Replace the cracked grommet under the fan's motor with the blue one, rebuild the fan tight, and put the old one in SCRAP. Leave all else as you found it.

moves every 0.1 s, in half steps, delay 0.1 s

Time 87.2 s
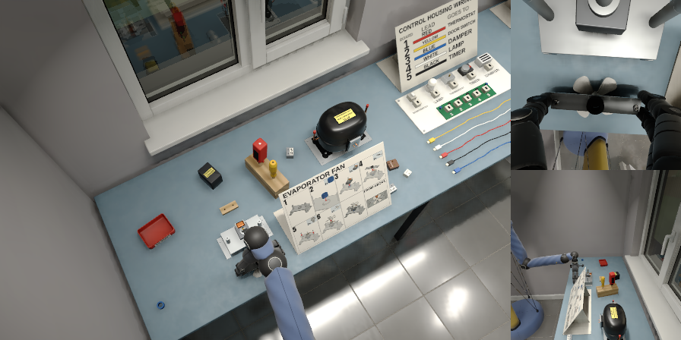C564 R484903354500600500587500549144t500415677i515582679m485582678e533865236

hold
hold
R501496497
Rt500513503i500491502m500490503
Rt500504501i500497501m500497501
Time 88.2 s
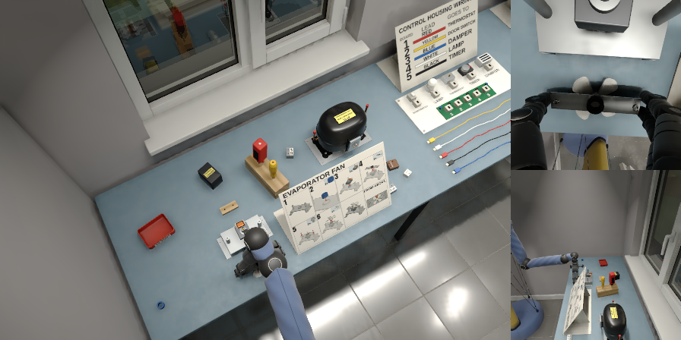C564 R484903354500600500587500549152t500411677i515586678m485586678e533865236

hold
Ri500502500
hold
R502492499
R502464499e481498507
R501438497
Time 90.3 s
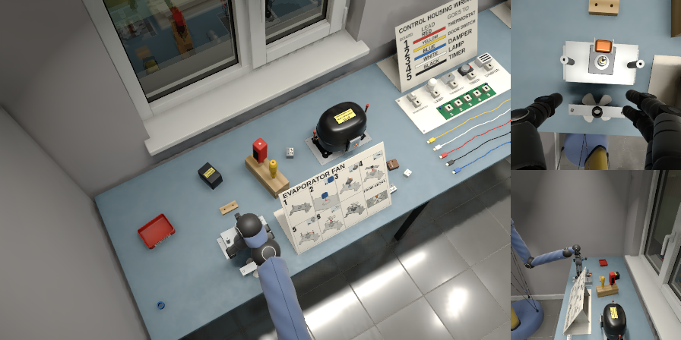C564 R476884365495599509588500548102t500432677i515558678m485556678e526863246

R489480528506500504500t500509500i500488500m500488500
R488480530507500505500t500510500i500488500m500489500
R488480530507500505500t500510500i500490500m500495500
R490482529508500503500t500509500i500495500m500495500
R492480529508500503500t500511500i500496500e490492525
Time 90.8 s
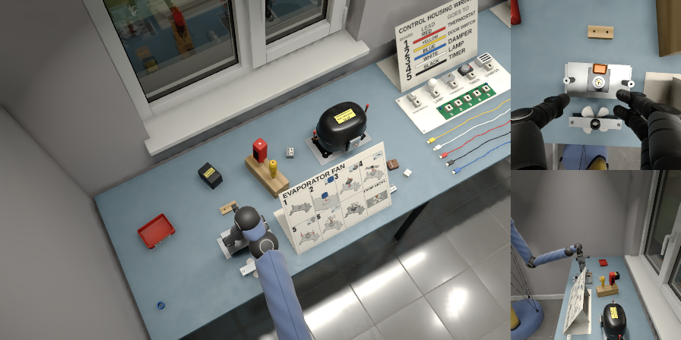C564 R472880373492599515588500548074t500445677i515543678m485542678e525862251

R492480529506500504500t500511500i500498500e487492524
R491480527506500504500t500506499i500494499m500495499e489492523
R495488518i500499500m500499500e497496517
Rt500506499i500496500m500496500e499498507
R501496497501500502500t500503500i500502500m500502500
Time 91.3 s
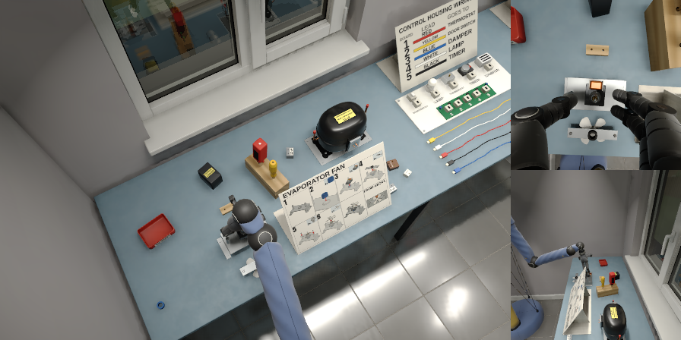C564 R470876380490598520588499548057t500457676i515537678m485537678e523860256

hold
hold
Rt500499500m500501500
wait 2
R503520501500502500500
R501542502500504500500
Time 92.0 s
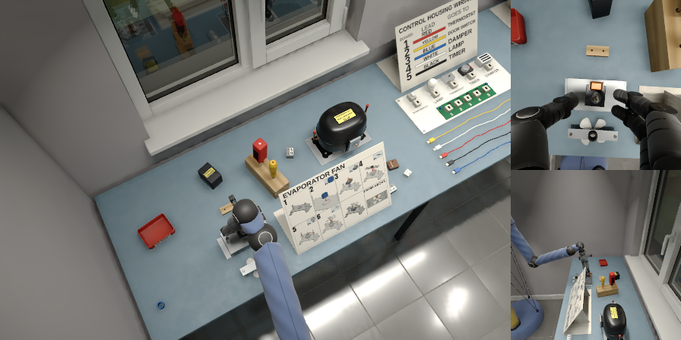C564 R469876380489597520588500548057t500459676i515539678m485539678e523860255

R499550503500504500500
R498542501500504500500
R500534500
R502528499
R503528496
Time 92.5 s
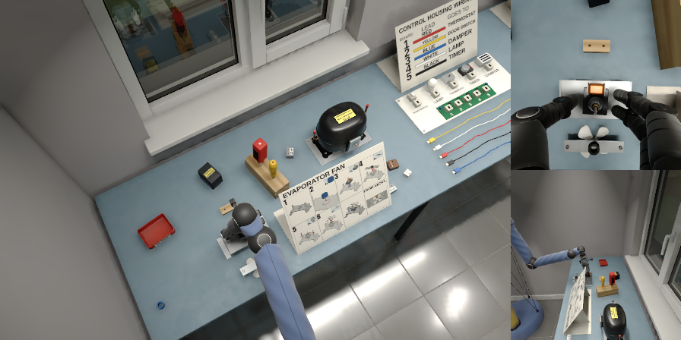C564 R469889381490598519589500546057t500459676i515539678m485539678e528861255

R503524496
R504514498
hold
Rm500502501
Rt500498501m500503501
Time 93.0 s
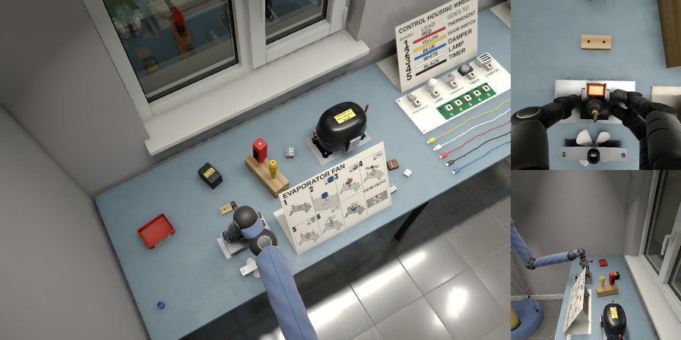C564 R469892381490598520589500545054t500461676i515538678m485537678e530862254

Rt500503501i500497501m500497501
R501502497t500511500i500489500m500489500
Rt500512500i500489500
Rt500505499i500497499m500496499
Rt500514495i500492497m500490496
Rt500524491i500484495m500482494
R502494499t500526490i500481494m500480493
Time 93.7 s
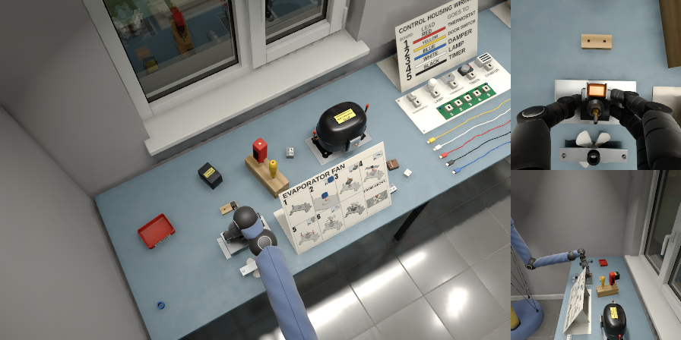C564 R469893381490598520589500545043t500466677i515533678m485532678e530862254

R502484499t500527491i500479494m500478494
R500470500t500526491
R491458504500500500500
R477452511497500499500m500477493
R444472523491498495500
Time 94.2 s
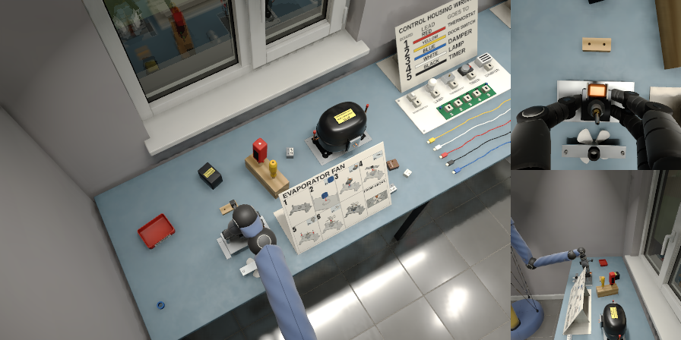C564 R468888382490598519589500545041t500468676i515532678m485532678e527861257

R415498535488498493500
R398520536485498492500
R396528533486498494500
R395532526486496494500
R400534524487496495500
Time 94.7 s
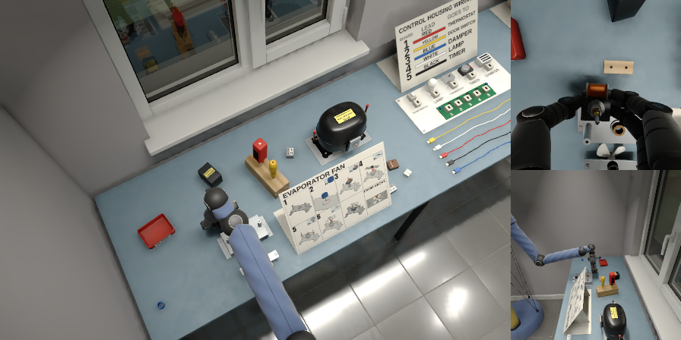C564 R444892390497600507588499547041t500468676i515532678m485532678e512850278

R416538519489498496500
R435540513492498497500
R465534506
R488524499
R502512495
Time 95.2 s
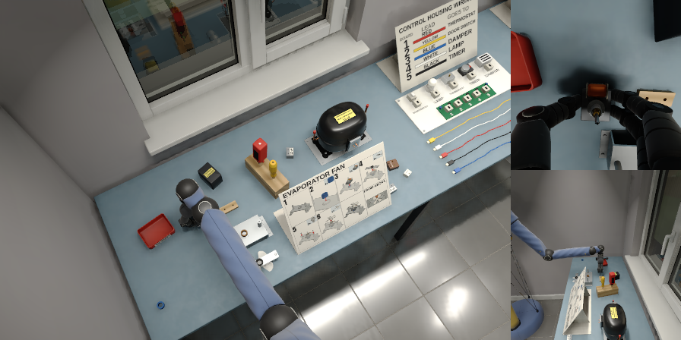C564 R427902395502600498587499549041t500468676i515532678m485532678e503842288

hold
hold
hold
R502496499t500520494i500484496m500483496
Rt500507498i500494499m500494499
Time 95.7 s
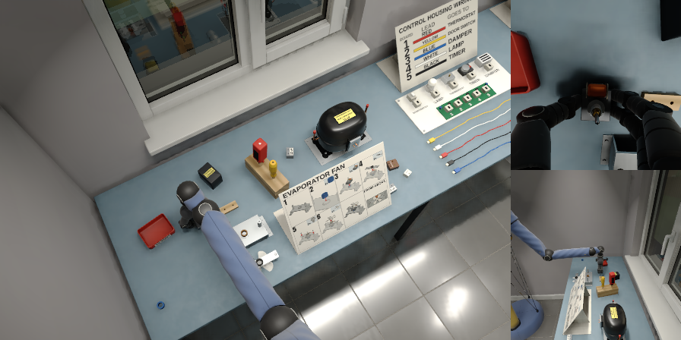C564 R427905394501600499587500549041t500468676i515532678m485532678e503842288

Rt500499500i500501500m500501500
Rt500498500i500502500m500502500
Rt500497500i500503500m500503500
Rt500497500i500504500m500504500
Rt500495500i500504500m500504500
hold
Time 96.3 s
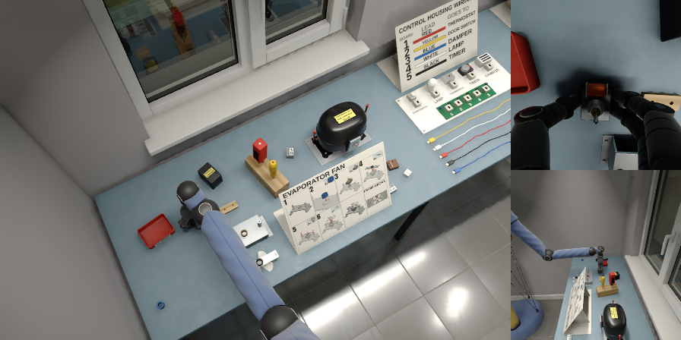C564 R427905394500600499587500549050t500463676i515536678m485536678e503842288

hold
hold
R501494497
R503474496506500504500
R503454496514500506500
R505444496518500509500
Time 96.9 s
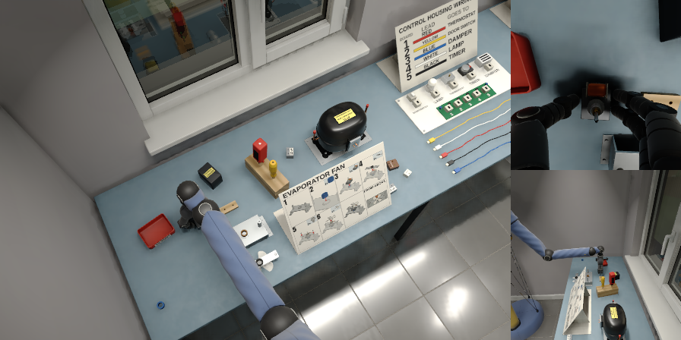C564 R427902394499600502587500549055t500460676i515538678m485538678e505844285

R505446496515500508500
R503464496510500506500
hold
hold
hold
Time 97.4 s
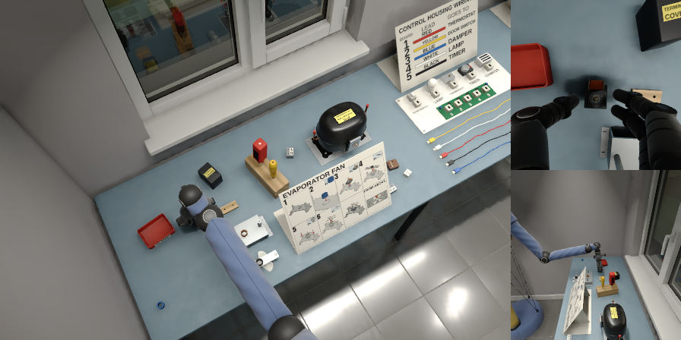C564 R427893394494599511587500549055t500460676i515538678m485538678e508847282

R533478477514496502500t500504500i500496500m500495500
R567460454529492506500t500511500i500488500m500488500
R588456444536490509500t500511500
R593458453534490510500t500502500i500498500m500498500
R597468466534490510500t500501500i500498500m500497500
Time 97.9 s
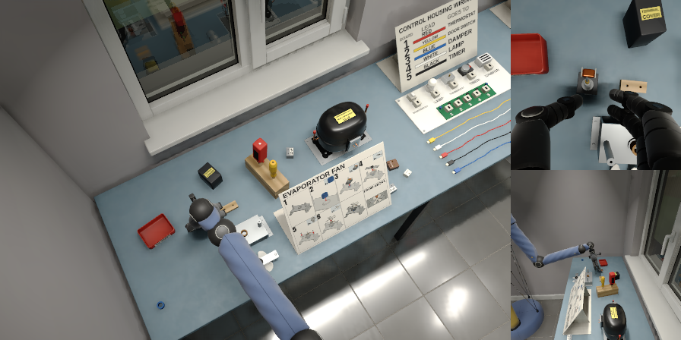C564 R438888388489596527585495552038t500468676i515530678m485530678e525856271

R600474476535490512500t500501500i500499500e637528438
R603476479533490513500t500506499i500495499m500494499e644518439
R601478480533490513500t500500501i500499500m500499500e651506445
R577496480530492508500t500502499i500497499m500497499e652490469
R551518477526494503500t500500501i500500501m500501500e645478497
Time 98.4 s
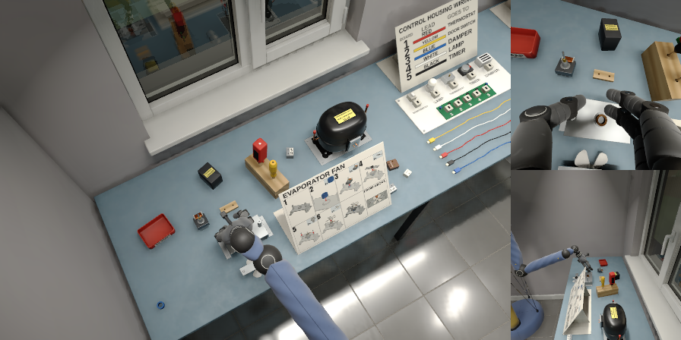C564 R462880381477582552581487557031t500472676i515527678m485526678e563862255

R535528476522496500500e625470511
R525522483516496501500e580480506
Re530492497
R503500496503500501500
hold
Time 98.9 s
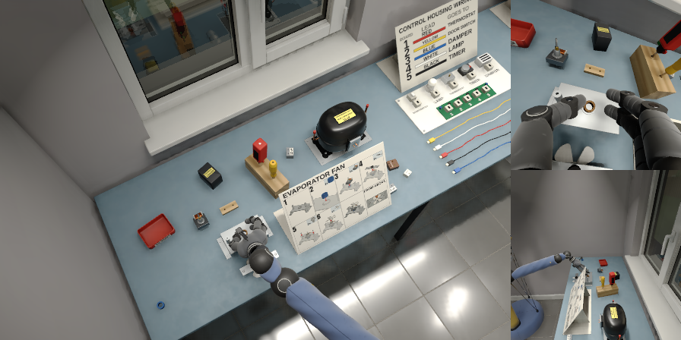C564 R471885378473572564579479557032t500472677i515527679m485526678e589857255

hold
R501496497
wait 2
R495516504500490500500
R490534511500482500500
R492538506500484500500
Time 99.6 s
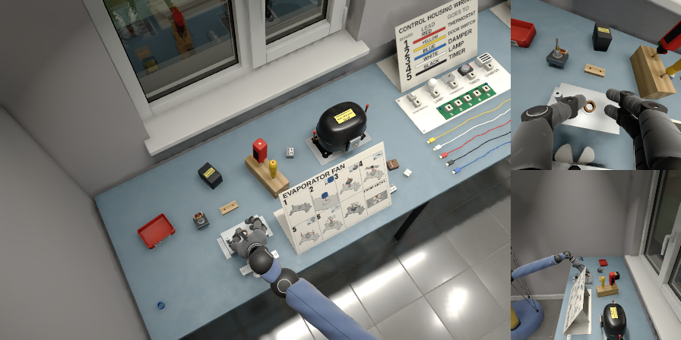C564 R470888378471573562577478561032t500472677i515527679m485526678e587858252

R496528502
R501524497
R501520497
R501512497
hold
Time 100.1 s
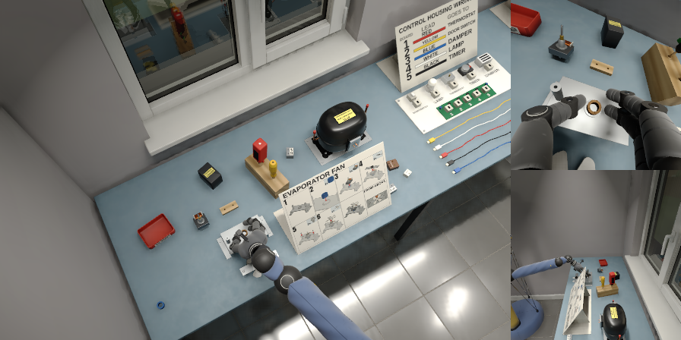C564 R469895379468572561573478564032t500472677i515527679m485526678e586859251

hold
Rt500505500i500494499m500496500
hold
Ri500494499m500496500
Rt500503500i500496500m500496500
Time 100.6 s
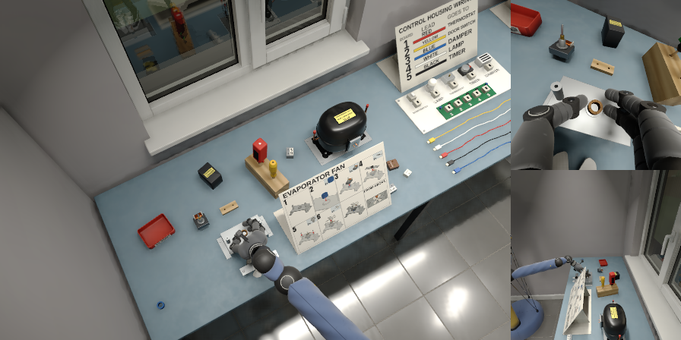C564 R469895379467572561574479564025t500476676i515523678m485524678e585859250

Rt500501500i500499500m500499500
Rt500504499i500497499m500497499
R502500499t500507497i500496498m500495498
hold
R502494499t500506498i500497499m500494498
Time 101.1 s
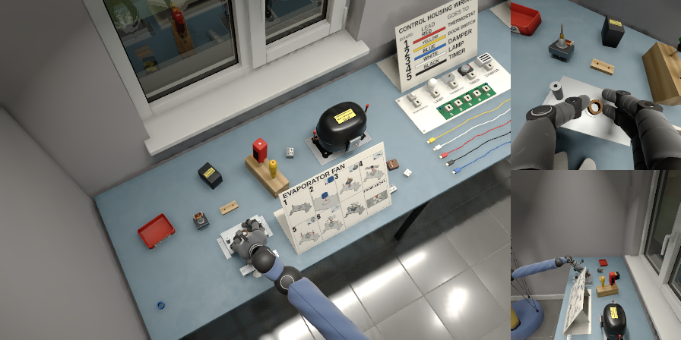C564 R469895379468572561573478564017t500480675i515518677m485522678e586859251

R502486499i500498500
R502472499t500503500i500499501m500494499
R501456497t500500501i500502501m500496499
R501460497t500499501i500503501m500497500e493500508
R501476497e497500508
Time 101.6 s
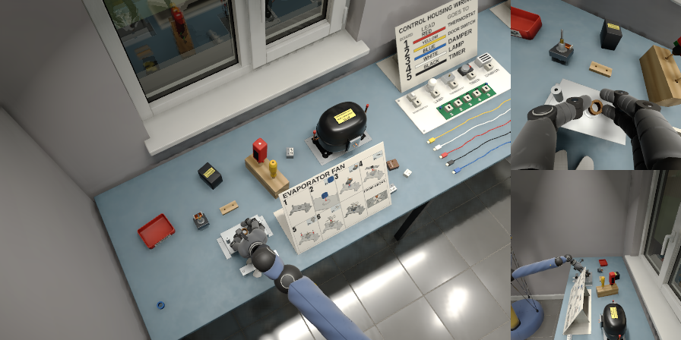C564 R469891379468572561573478564015t500481676i515516677m485521678e585859250

R502492499t500502499i500500501e496500506
Ri500499500m500497499e494502501
hold
R487484504498498501500
R460462517496492502500
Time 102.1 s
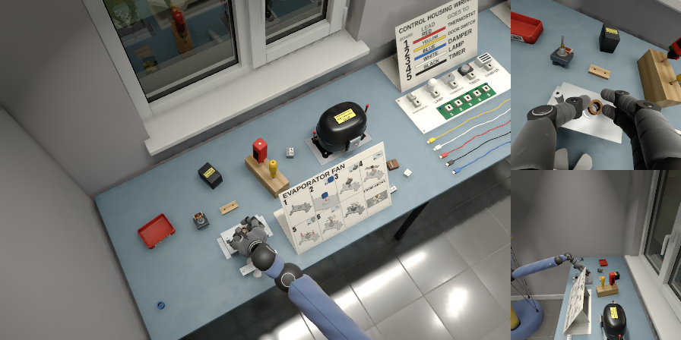C564 R469888379468573561573478564016t500480676i515517677m485521678e583860251

R429460519495488503500m500496499
R408482511496486502500t500503499e408508531
R396502501496486502500e426500540
R395508500498484501500
R394508498498484501500i500499500
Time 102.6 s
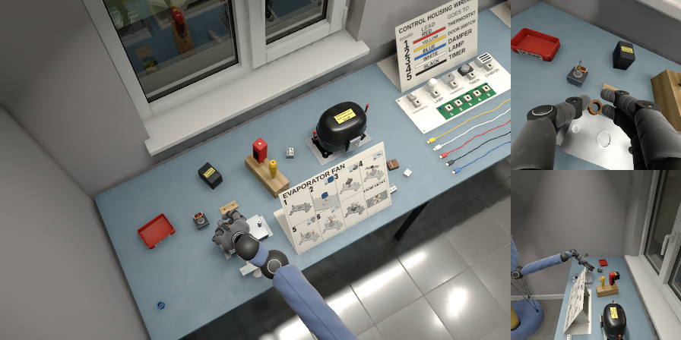C564 R447884383460574554566482573016t500480676i515517677m485521678e563861259

R397506499498486501500t500504499m500495499e424496537
R394506498496486502500t500505499i500498500e424492537
R395506500498484501500i500498499m500494498e424490537
R395506500498484501500e421488534
R395508500497486504500t500503499m500495499e419486535
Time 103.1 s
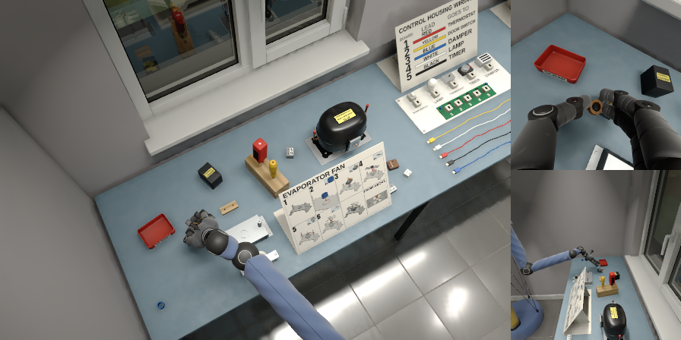C564 R419887383454575547556483581014t500481676i515515677m485521678e544859269

R396506501497486504500t500502499i500501500m500496499e417480536
R396506501496486502500i500502501m500497499e417478536
R397504503496486502500t500501500m500497499e415474536
R396506501496486502500t500501500i500502501e415470535
R420502501499488503500
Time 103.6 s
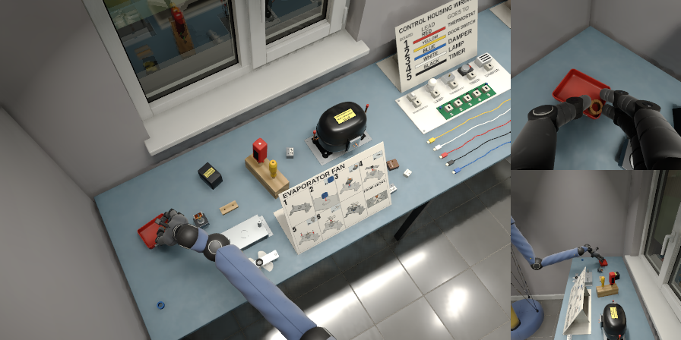C564 R391890384448576539545486588015t500480676i515516677m485521678e524853278

R460498499t500501500
hold
Ri500501501m500498500
hold
Ri500501500
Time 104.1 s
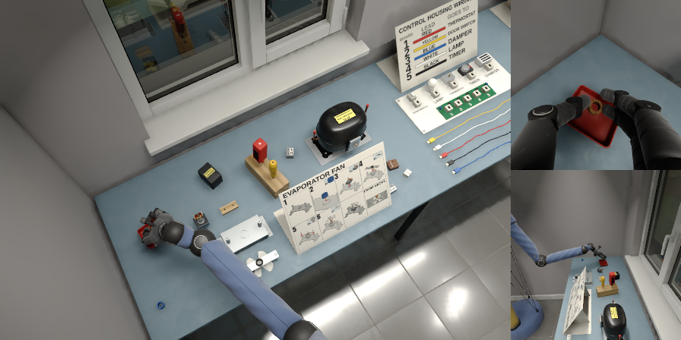C564 R383891384445575537542487590017t500479677i515517678m485521678e520852279

R501500497
R503518501
R506536504
R506544504498502501500
R504540498
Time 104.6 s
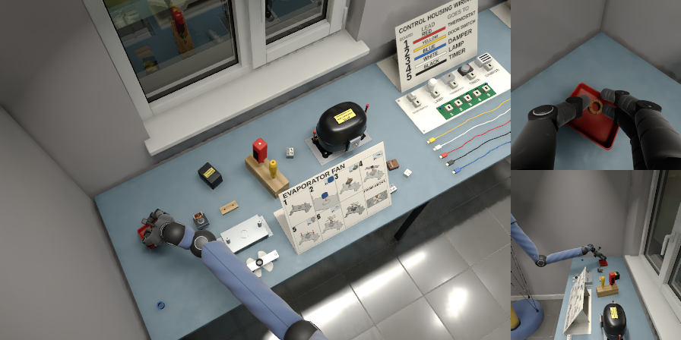C564 R383895384445575537542487590017t500480677i515518678m485522679e520852279

R503532496500500500500t500501499
R503520496
R501508497
R501500497t500501500
Rt500502500i500499500m500496499
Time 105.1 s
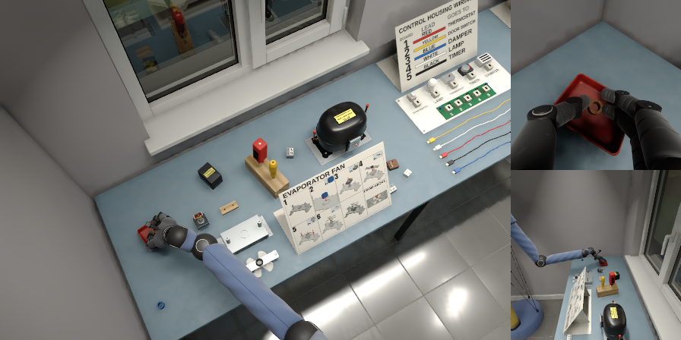C564 R383903385445575536542487590018t500479677i515518678m485522679e520852279

Rt500503499
hold
Rm500497499
Rt500501500m500499500
Rt500499500m500499500
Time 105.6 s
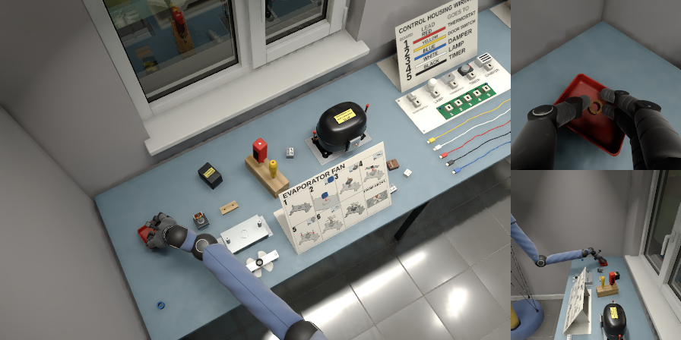C564 R383903385445575536542487590016t500480676i515517678m485521679e520852279

Rt500498500i500502500m500501500
Rt500497500i500504500m500503500
Rt500496500i500505500m500504500
Rt500495500i500506500m500505499
Rt500497500m500502499
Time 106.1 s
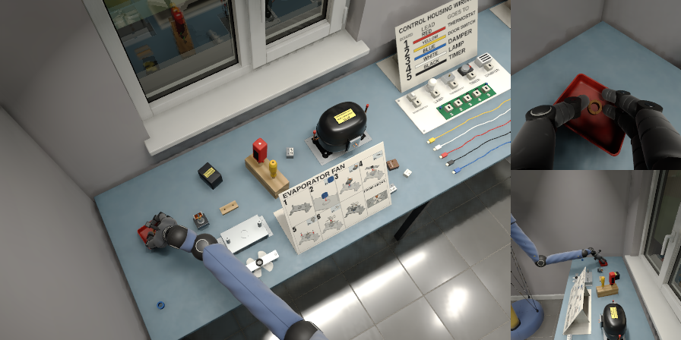C564 R383903385445575536542487590024t500476677i515521678m485524679e520852279

hold
R503478496m500499500
R502448495e496496506
R508438474e505504496
R513454440503496501500i500501500
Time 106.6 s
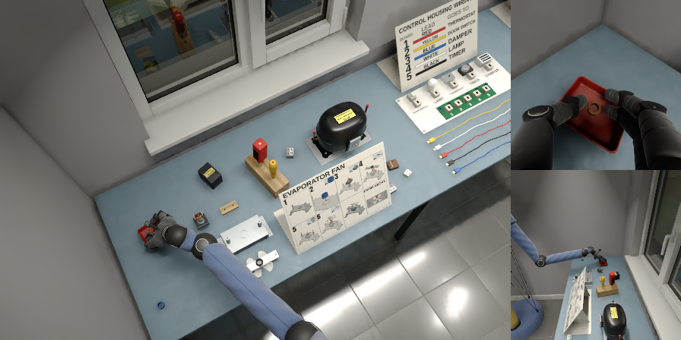C564 R383897384445575537542487590028t500474677i515524678m485525678e521853278

R518478409504494500500
R521490392504494500500
R522496385504492500500e556524451
R522498385504492500500e561522455
R522500385504492500500e561518457
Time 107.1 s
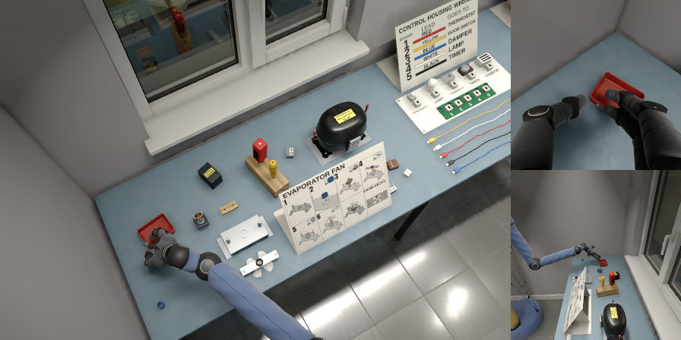C564 R388892359443574536538484591029t500474677i515525678m485525678e536860265

R522498385504494500500e560516460
R522498385504492500500e560512464
R523498387504492500500e560510469
R522498385504492500500e558506474
R522496385504492500500e558504481
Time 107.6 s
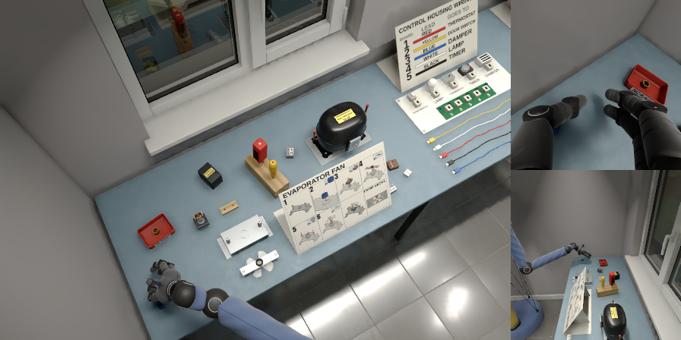C564 R393893329441573536532480593029t500474677i515525678m485525678e553863256

R516496410e543502488
R510498455
R502498490500498500500
R500498500
hold
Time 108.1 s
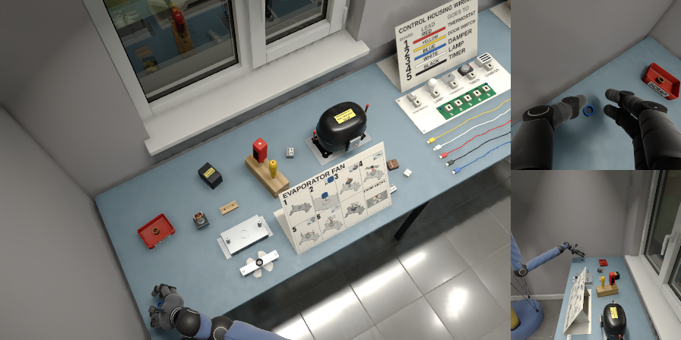C564 R396892315440572535528478593029t500474677i515525678m485525678e559863255

hold
hold
hold
hold
R499520498t500498500i500501500m500502500
R499540498
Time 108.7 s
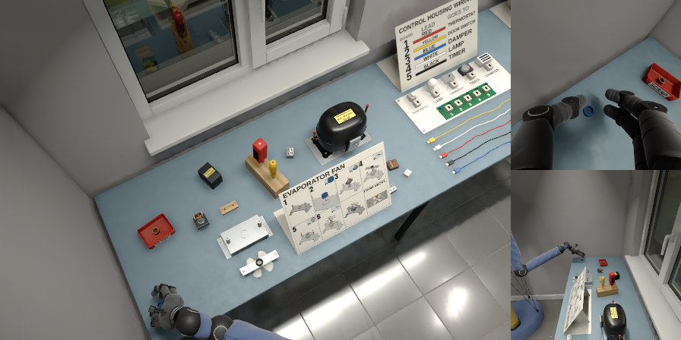C564 R396893315440572535528479593029t500474677i515525678m485525678e559863254

R499546498
R501534497501500502500
R503530496e504498505
R503524496
R502514499
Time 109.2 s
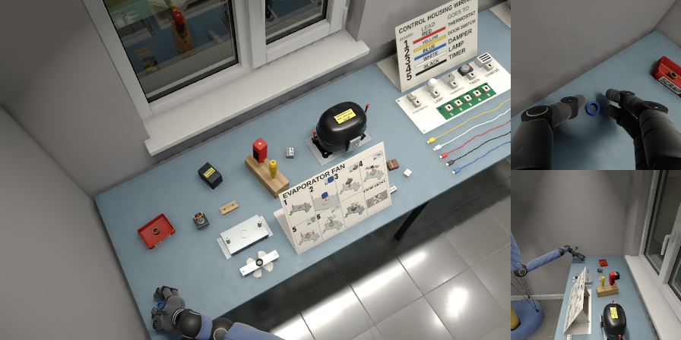C564 R396904315440572535528479593032t500472677i515526678m485527678e560863254

hold
hold
Rt500504500i500497500m500496500
Rt500505500i500496500m500495500
Rt500505500m500495500
Rt500505500i500496500m500495500
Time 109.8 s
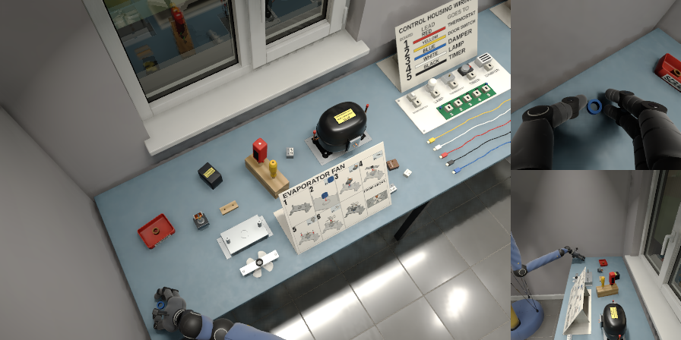C564 R396905315440572535528479593025t500476677i515523678m485523678e560863254

Rt500501500i500499500m500499500
Rt500504499i500497500m500497499
Rt500507498i500496499m500495498
Rt500508497i500495498m500494498
R501494497i500495499m500493498
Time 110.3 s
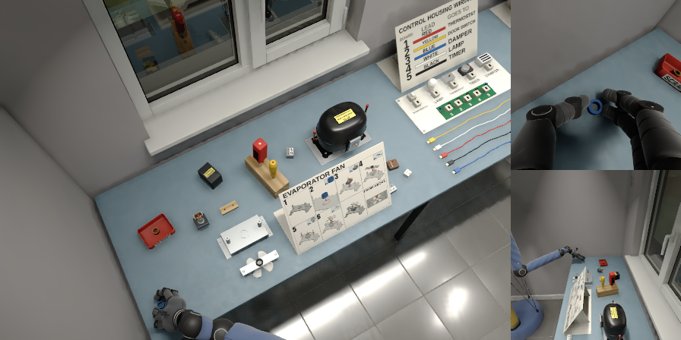C564 R396905315440572535528479593017t500480676i515519677m485521678e560863254

R501486497m500492498
R501476497i500498500
R502464499
R504458498t500504499
R501468497
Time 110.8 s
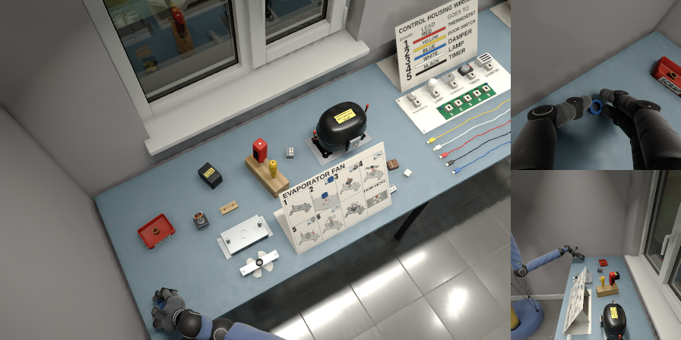C564 R396901315440572535528479593013t500482675i515515676m485521678e560863254

R501486497
Rt500503499m500494498
Ri500501500
R508496503500502500500t500502500m500495499
R538488524502508499500i500502501e523496507
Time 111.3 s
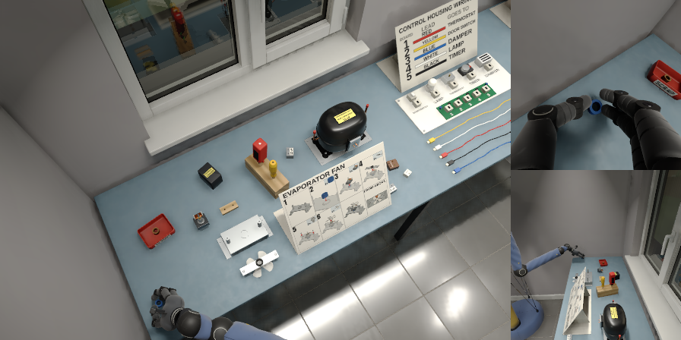C564 R396898315440572535529479593014t500481676i515516676m485520678e560863254

R572482547502512499500e546494507
R591478560502514499500m500496499e555494504
R594478561501516497500t500502500e553494499
R592478562501518497500t500501500i500502500m500497499e550492498
R590478563502516499500e547490497
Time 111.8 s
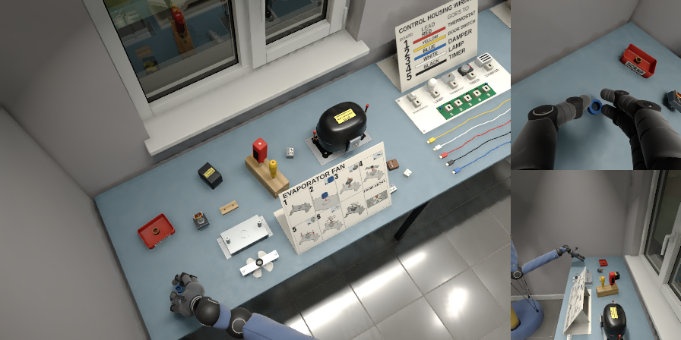C564 R415893328445572542539478589016t500480677i515517677m485520678e571862254

R590482563502516499500t500501499e547492495
R590482563501516497500m500498499e542492495
R590482563501516497500e538492495
R591480565502516499500m500497499
R591480565502516499500t500504499i500499500m500495499
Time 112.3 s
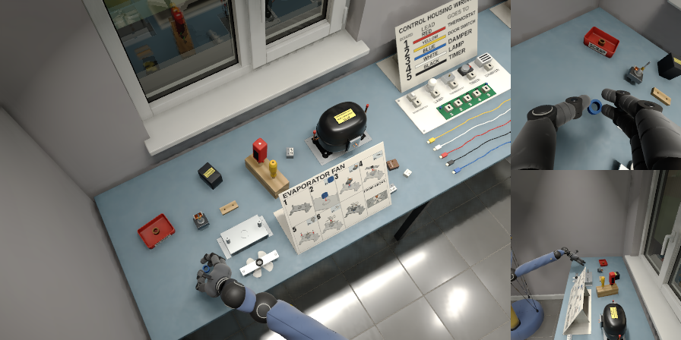C564 R441889347453573550552477582017t500479676i515519677m485521678e585859251

R590482563501516497500t500505498i500497499m500494498e530494494
R589482564501516497500
R586482567504518498500t500504499
R576490574503518496500i500500501m500495498
R562496581503516496500e506492530
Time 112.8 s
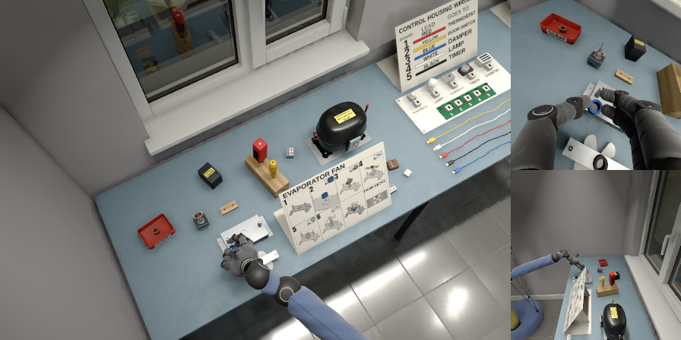C564 R463885365462573557563475574015t500480676i515516677m485520678e591858250

R539514572503512496500t500503499
R523530551503508496500t500502500i500501500m500496499
R508524525t500501500i500501500m500497499
R503506505502502499500i500502500
R501496497t500501499
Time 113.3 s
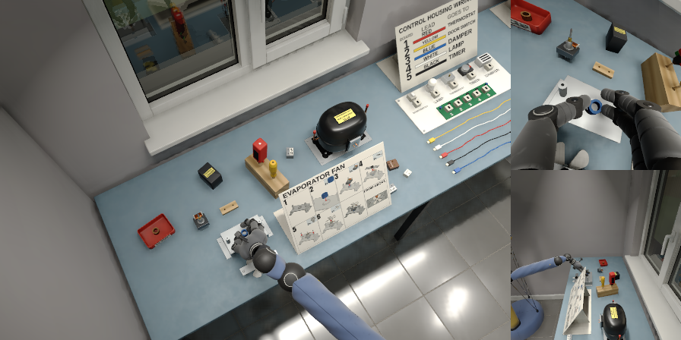C564 R469890377467573560566473570016t500480677i515518678m485520678e591857255

Rm500498499
hold
Rm500497500
R499498498t500504499i500498499m500495499
R498498496t500506498i500497499m500494498
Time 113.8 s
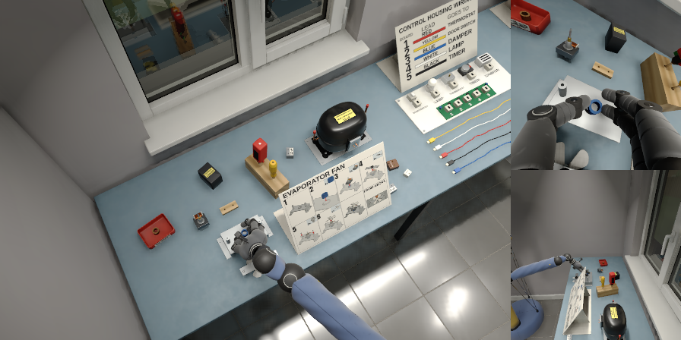C564 R469890377467573560567472569017t500480676i515519678m485520678e592856256

R498498496
Rt500504499i500499500m500495498
Rt500502499
Rt500501500m500496499
Ri500501500
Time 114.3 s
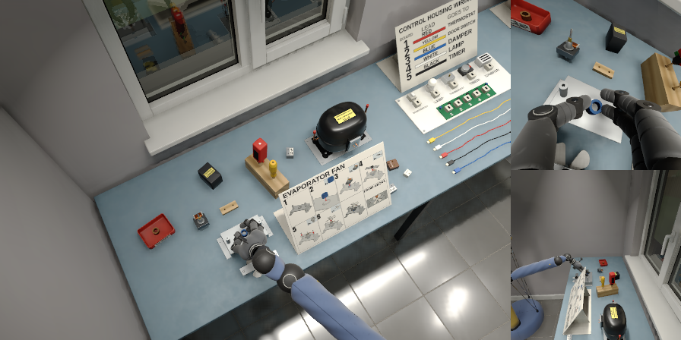C564 R469890377467573560567472569015t500480676i515517677m485520678e592856256

hold
Ri500502500m500497499
hold
Rt500501499
Rt500502499m500496499
Rt500503499i500499500
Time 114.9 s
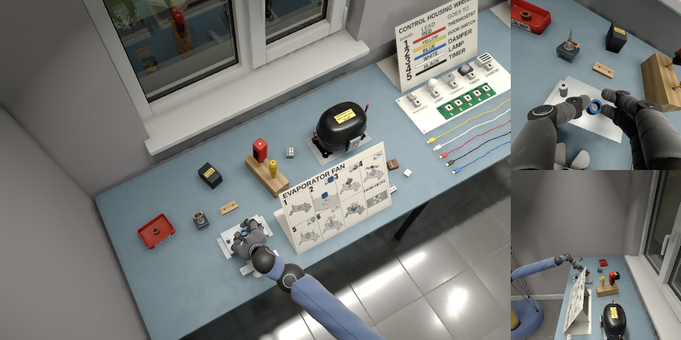C564 R469890377467573560567472569017t500479676i515519677m485520678e592856256

Rt500505499i500497500m500494499
Rt500507498i500496499m500493498
R502496499t500506498i500497499
Rt500504499i500499500m500494498
Rt500502500i500501501m500495499
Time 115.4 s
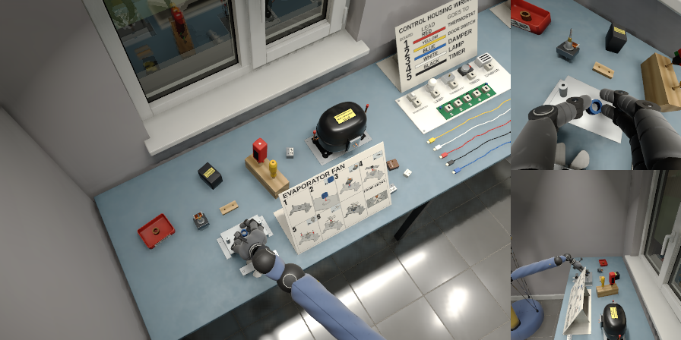C564 R469890377467573560567472569014t500481676i515515676m485520679e592856256

Rt500501500i500502501
Rt500501500i500502501m500496499
R501498497t500501500i500502501m500497499
R500504500
R499510503t500501499i500502500
